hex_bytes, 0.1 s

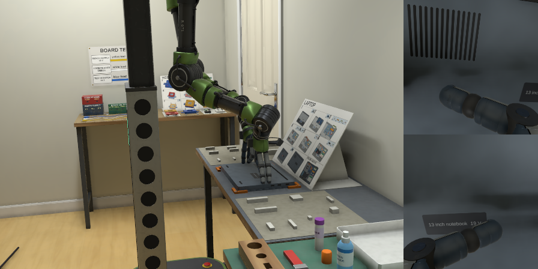R 197 486 1606, -1 100 9, 16 9 -98, 44, tips 0 17 128, 12 77 145, -12 78 145. L 179 485 1723, 2 99 -10, 18 -10 -98, 45, tips 0 -17 128, 12 -79 145, -12 -79 145. Base. Camera 1327, -1 20 98, 100 4 0

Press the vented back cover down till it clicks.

8017F378E800800800A6E80080080080080080080080080080280D78F800800800A588008008008008008008007EB800800800800
